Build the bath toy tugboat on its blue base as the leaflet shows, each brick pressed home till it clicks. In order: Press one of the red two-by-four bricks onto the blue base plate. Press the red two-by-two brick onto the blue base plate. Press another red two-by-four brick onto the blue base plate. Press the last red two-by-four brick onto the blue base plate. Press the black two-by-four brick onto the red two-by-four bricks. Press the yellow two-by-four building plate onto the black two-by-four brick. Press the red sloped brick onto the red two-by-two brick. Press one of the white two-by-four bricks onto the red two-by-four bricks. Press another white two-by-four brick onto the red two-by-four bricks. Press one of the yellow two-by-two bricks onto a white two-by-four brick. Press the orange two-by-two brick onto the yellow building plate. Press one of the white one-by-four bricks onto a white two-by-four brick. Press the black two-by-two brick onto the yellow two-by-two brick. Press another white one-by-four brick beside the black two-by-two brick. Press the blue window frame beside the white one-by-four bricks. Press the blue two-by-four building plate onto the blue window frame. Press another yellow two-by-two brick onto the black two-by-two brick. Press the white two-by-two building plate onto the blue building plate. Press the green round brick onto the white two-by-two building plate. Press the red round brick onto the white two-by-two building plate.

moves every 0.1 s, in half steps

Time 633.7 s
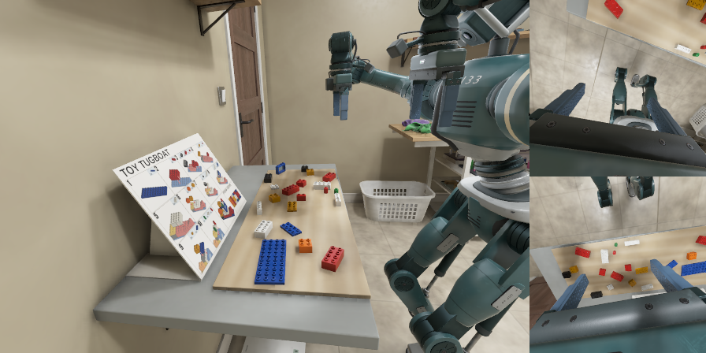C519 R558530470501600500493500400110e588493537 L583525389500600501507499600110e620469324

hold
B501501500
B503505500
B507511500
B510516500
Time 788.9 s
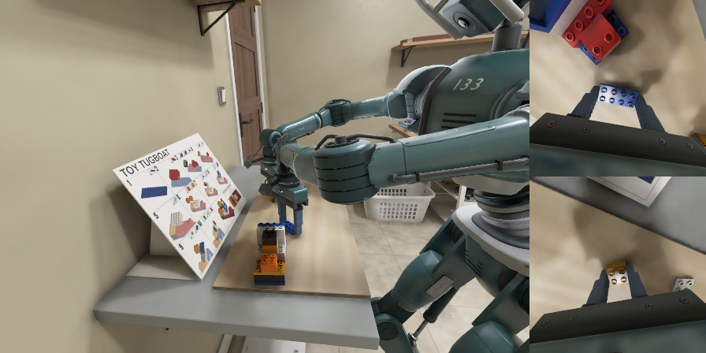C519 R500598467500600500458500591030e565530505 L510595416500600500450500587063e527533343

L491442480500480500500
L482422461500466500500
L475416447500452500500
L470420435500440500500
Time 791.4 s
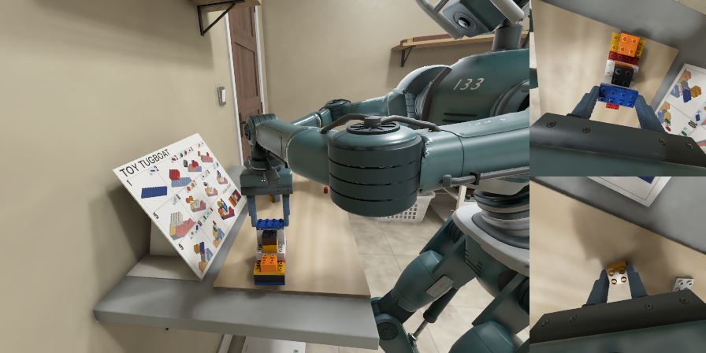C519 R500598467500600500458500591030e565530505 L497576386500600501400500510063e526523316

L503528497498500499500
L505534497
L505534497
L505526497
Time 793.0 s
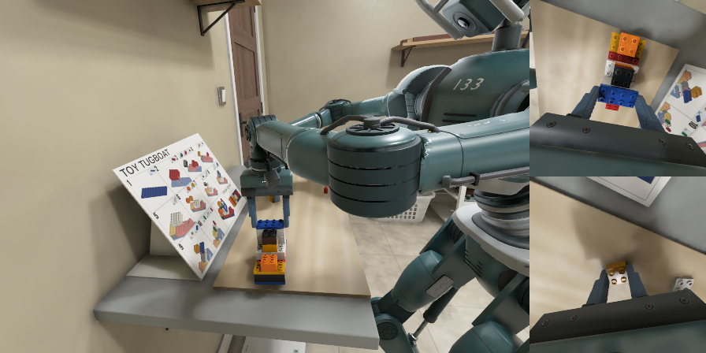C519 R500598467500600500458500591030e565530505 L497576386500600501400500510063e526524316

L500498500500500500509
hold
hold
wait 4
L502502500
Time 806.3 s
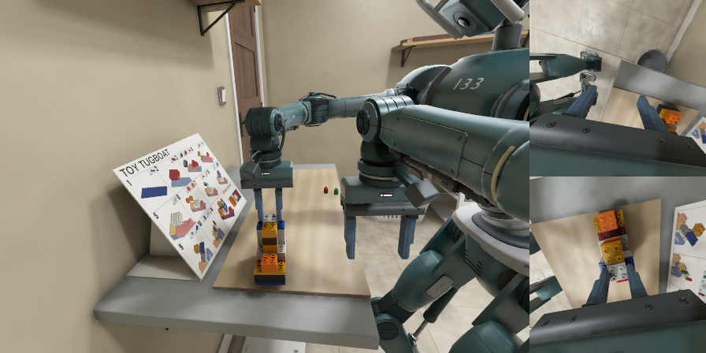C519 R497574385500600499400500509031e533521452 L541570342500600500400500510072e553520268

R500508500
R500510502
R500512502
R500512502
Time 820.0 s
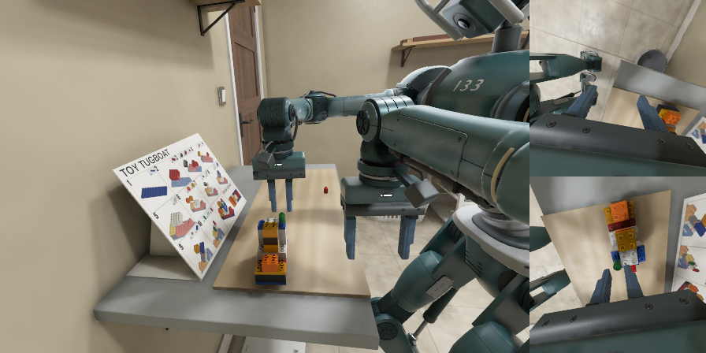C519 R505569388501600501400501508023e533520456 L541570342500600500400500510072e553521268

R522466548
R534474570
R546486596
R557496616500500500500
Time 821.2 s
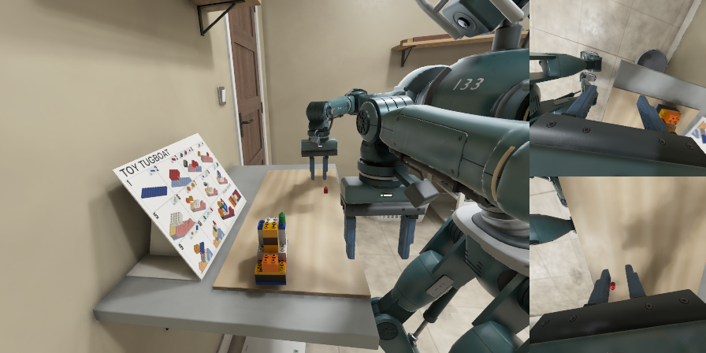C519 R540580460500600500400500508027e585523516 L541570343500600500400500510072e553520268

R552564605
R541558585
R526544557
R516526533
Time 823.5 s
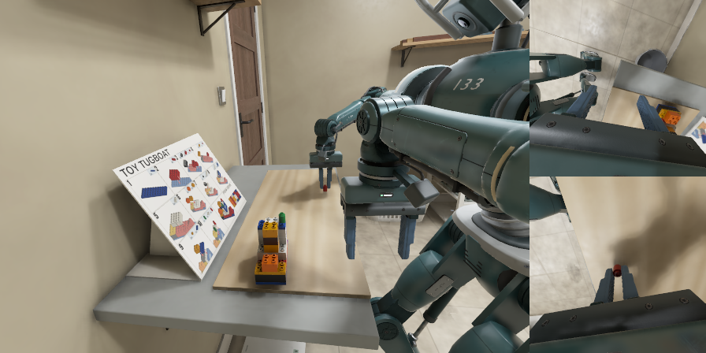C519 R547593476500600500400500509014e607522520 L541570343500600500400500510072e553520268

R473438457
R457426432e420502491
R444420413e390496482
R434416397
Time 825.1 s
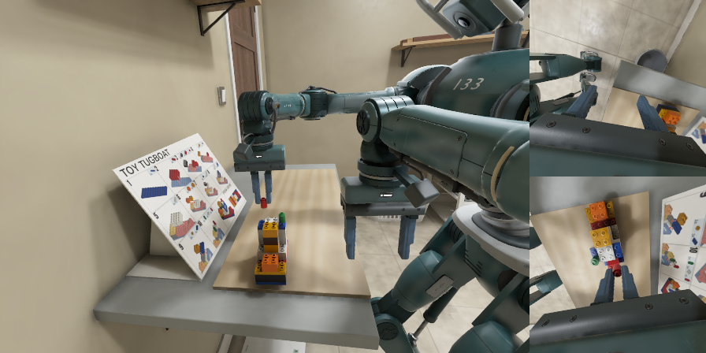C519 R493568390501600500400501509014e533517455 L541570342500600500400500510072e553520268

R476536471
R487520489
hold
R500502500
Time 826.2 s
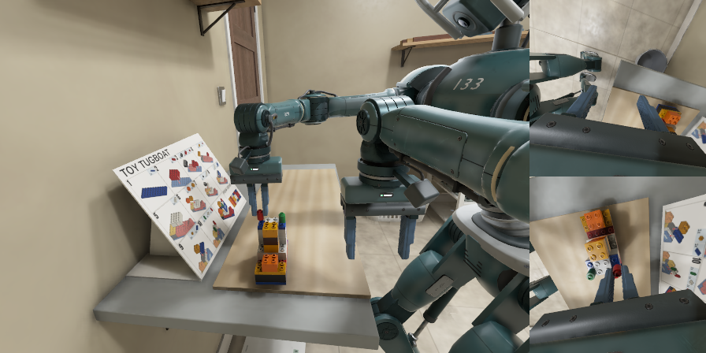C519 R492572388501600501400501509014e533520451 L541570342500600500400500510072e553520268

hold
R502504500
R500506500
R500508502
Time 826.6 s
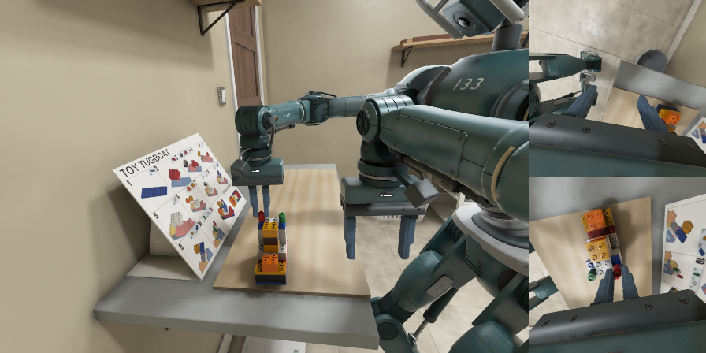C519 R492573388501600500400501509014e533520451 L541570343500600500400500510072e553520268

R500508502
R500512502
R502516501
R502516501501500498500
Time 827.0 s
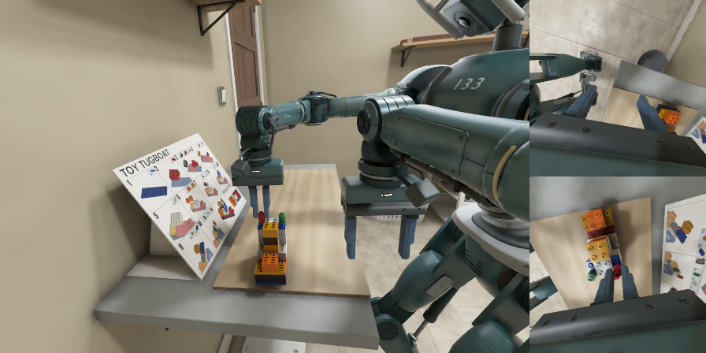C519 R492573388500600500400500509014e533520451 L541569343500600500400500510072e553520268

hold
R500510502
R500506502
R500506500500500500500
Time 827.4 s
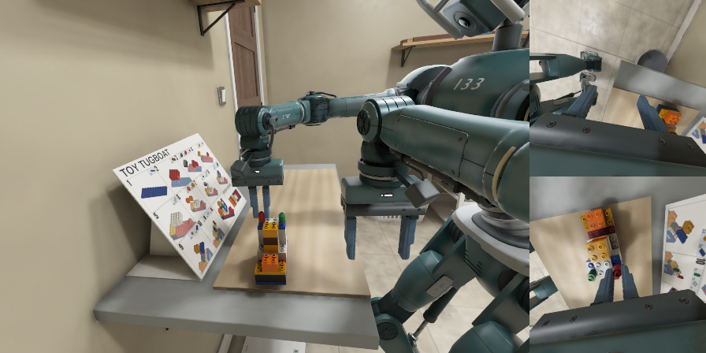C519 R492573388501600500400501509014e533520451 L541570342500600500400500510072e553520268

hold
hold
hold
R499500502
R499494502498500500500
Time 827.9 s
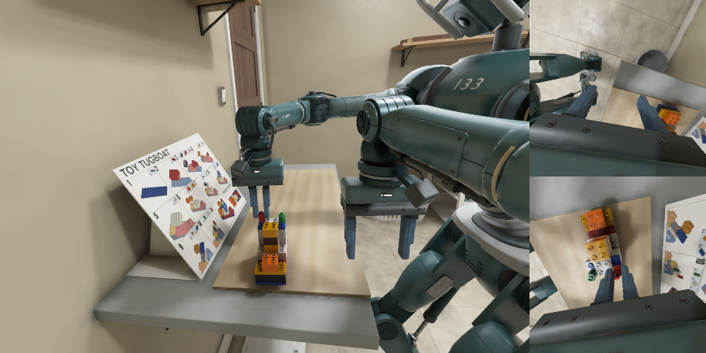C519 R492573388501600500400501509014e533520451 L541570342500600500400500510072e553520268

hold
R500498500
R500504500
R500506500
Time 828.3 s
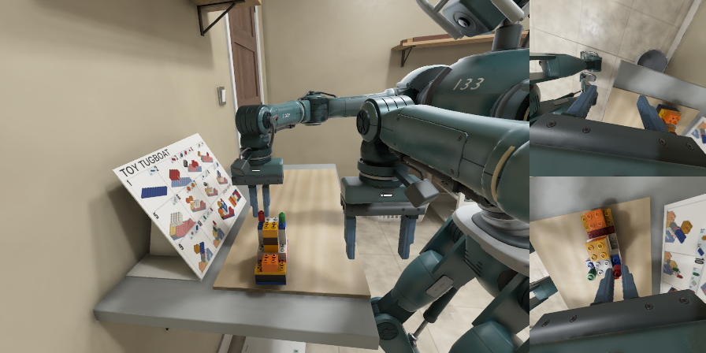C519 R492573388500600500400500509014e533520452 L541569342500600500400500510072e553520268

R500508500
R500508502
R500510502
R500512502
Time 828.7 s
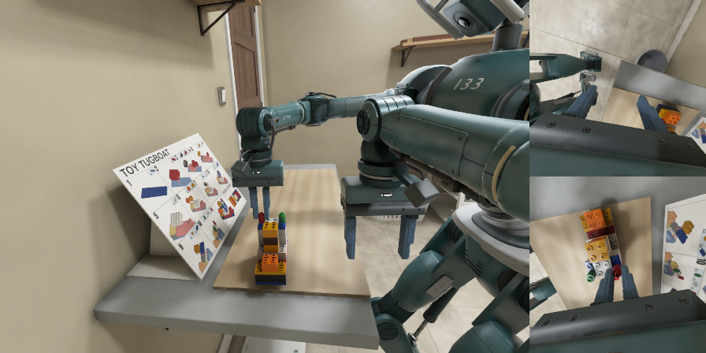C519 R492574388500600499400500509014e533521452 L541569342500600500400500510072e553520268

hold
hold
R500502500
R500498500
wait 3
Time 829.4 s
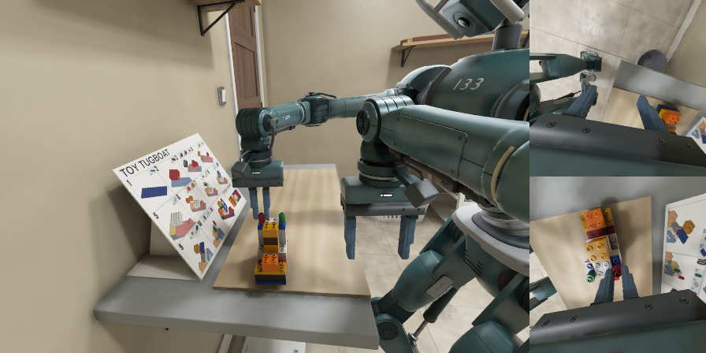C519 R492574388500600500400500509014e533521452 L541570343500600500400500510072e553520268

hold
R498496500
hold
hold
hold
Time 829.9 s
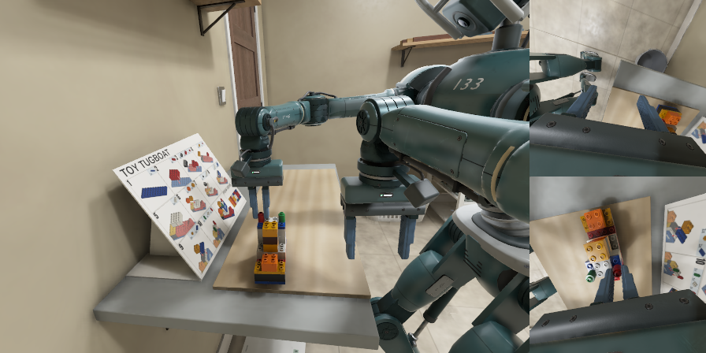C519 R492574388500600500400500509014e533521451 L541569343500600500400500510072e553520268

R500500500500500500510
R500500500500500500509
hold
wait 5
R502502500
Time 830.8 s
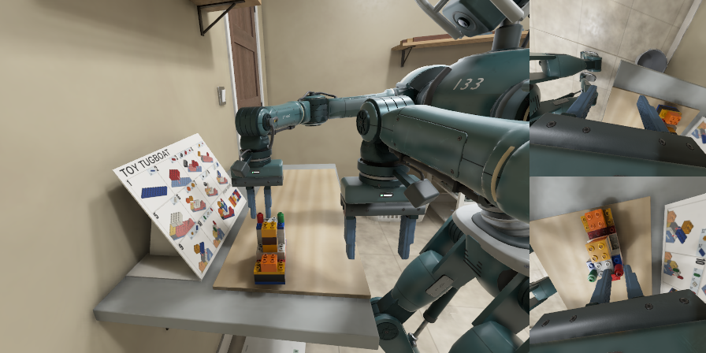C519 R492574388500600500400500509023e533521451 L541570343500600500400500510072e553520268

hold
hold
hold
R498484500
R501464504
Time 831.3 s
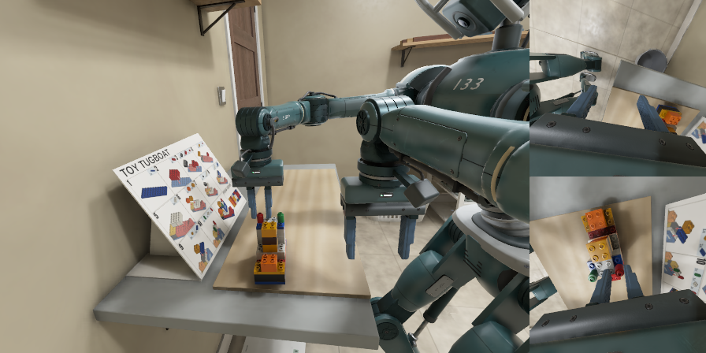C519 R492573388500600500400500509023e533520452 L541570343500600500400500510072e553520268

R511446520
R525442541500500500536
R540452572
R555468600
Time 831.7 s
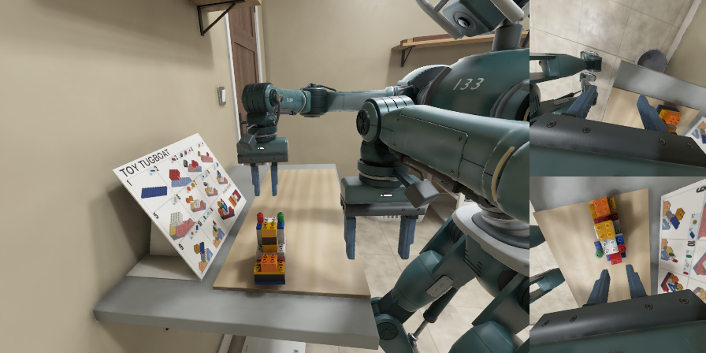C519 R497562397500600500400500509034e535515462 L541570342500600500400500510072e553520268

R560486611
R559496607
R548502585
R533502558
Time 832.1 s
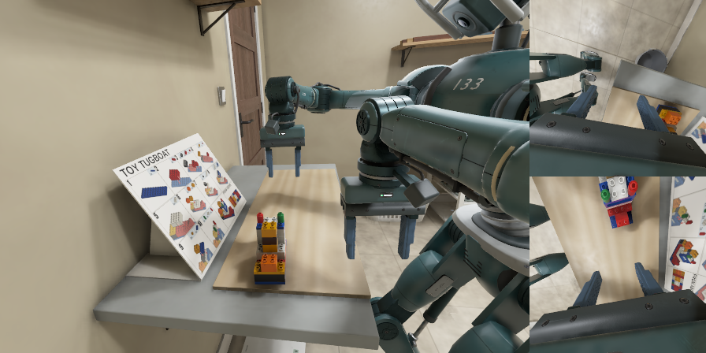C519 R509560419500600499400500509059e545515485 L541569343500600500400500510072e553520268

R517502529502500500500
hold
hold
hold
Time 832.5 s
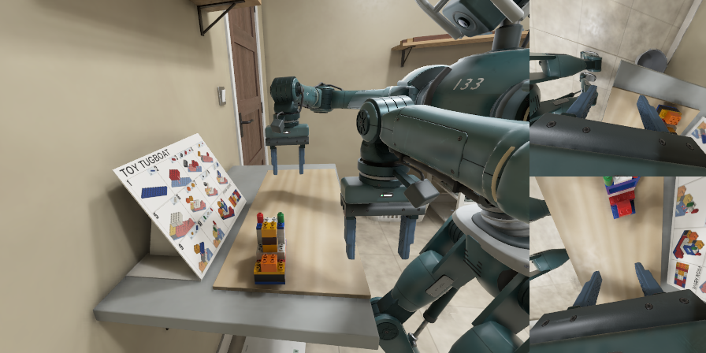C519 R511560422500600500400500509059e547516488 L541570342500600500400500510072e553520268

hold
hold
hold
hold
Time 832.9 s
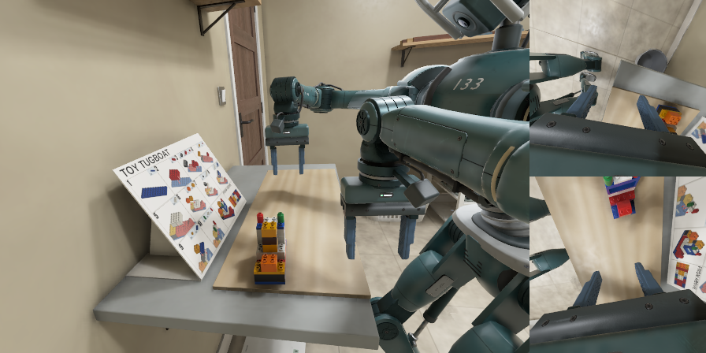C519 R511560422500600500400500509059e547516488 L541570343500600500400500510072e553520268

hold
hold
hold
hold
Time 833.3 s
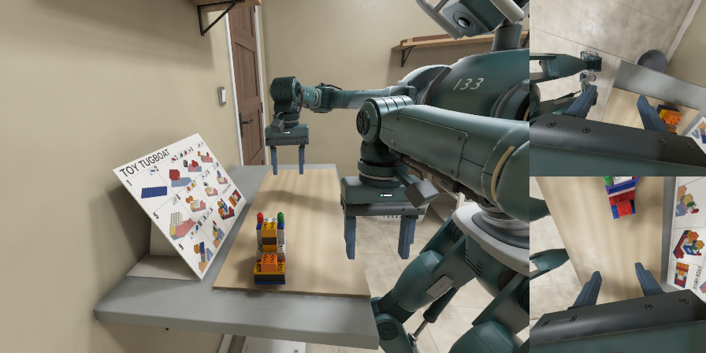C519 R511560422500600500400500509059e547516488 L541570343500600500400500510072e553520268

done
